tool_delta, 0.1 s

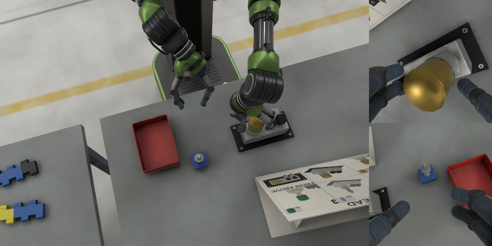R -30 833 363, 1 79 -62, -100 0 -1, 47, tips 0 -33 145, 12 32 147, -12 32 147. L 163 909 323, 36 93 -12, -88 38 30, 62, tips 0 40 146, 12 -39 147, -12 -39 147. Base. Camera 1044, -6 94 34, 100 6 0

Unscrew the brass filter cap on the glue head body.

R500500500500500500501t500499500i500500500m500500500 L500499500500500500497t500496500i500504500m500504500 B500500500
